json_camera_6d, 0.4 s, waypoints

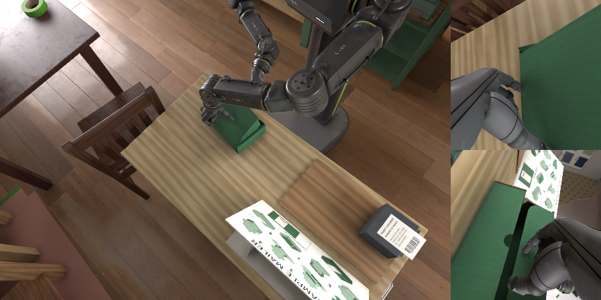R 63 -198 1145, -77 56 30, 32 76 -57, 24, tips 12 14 104, 13 64 105, 6 37 62, -9 34 55, -18 33 50. L -17 -110 1123, 54 48 70, 80 -4 -59, 60, tips 13 11 103, 13 -88 104, 5 -36 62, -9 -34 56, -18 -33 50. Base. Camera 1071, -11 -38 -92
{"right": {"position": [0.063, -0.198, 1.145], "rotation": [0.547, 0.347, 0.762, 0.319, 0.755, -0.573], "gripper": 0.024, "thumb": [0.012, 0.014, 0.104], "index": [0.013, 0.064, 0.105], "middle": [0.006, 0.037, 0.062], "ring": [-0.009, 0.034, 0.055], "little": [-0.018, 0.033, 0.050]}, "left": {"position": [-0.017, -0.110, 1.123], "rotation": [0.253, -0.879, 0.404, 0.804, -0.042, -0.594], "gripper": 0.060, "thumb": [0.013, 0.011, 0.103], "index": [0.013, -0.088, 0.104], "middle": [0.005, -0.036, 0.062], "ring": [-0.009, -0.034, 0.056], "little": [-0.018, -0.033, 0.050]}, "base": [0.000, 0.000, 0.000]}

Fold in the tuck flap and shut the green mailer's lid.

{"right": {"position": [0.062, -0.197, 1.146], "rotation": [0.547, 0.348, 0.761, 0.316, 0.757, -0.573], "gripper": 0.023, "thumb": [0.012, 0.014, 0.104], "index": [0.013, 0.064, 0.105], "middle": [0.006, 0.036, 0.061], "ring": [-0.009, 0.034, 0.054], "little": [-0.018, 0.033, 0.050]}, "left": {"position": [-0.016, -0.110, 1.123], "rotation": [0.257, -0.879, 0.402, 0.801, -0.039, -0.597], "gripper": 0.043, "thumb": [0.013, 0.010, 0.103], "index": [0.014, -0.076, 0.107], "middle": [0.005, -0.036, 0.062], "ring": [-0.009, -0.034, 0.056], "little": [-0.018, -0.033, 0.050]}, "base": [0.000, 0.000, 0.000]}
